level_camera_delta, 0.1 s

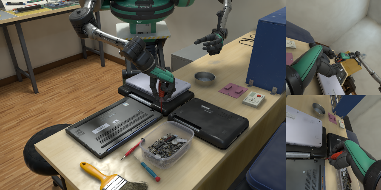R 57 487 803, -2 100 -4, 96 3 29, 9, tips 16 33 124, 24 57 125, 6 58 124, -10 43 56, -22 41 51. L 239 377 1041, -89 2 -46, -46 3 89, 42, tips 15 -18 124, 23 -75 126, 6 -75 125, -10 -40 66, -21 -39 60. Base. Camera 584, -1 51 86, 100 2 0

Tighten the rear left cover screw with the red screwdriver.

R499502500500519500491t501515496i499494498m500493497r500500500l500500500 L500500500500500500501t500500500i500500500m500500500r500500500l500500500
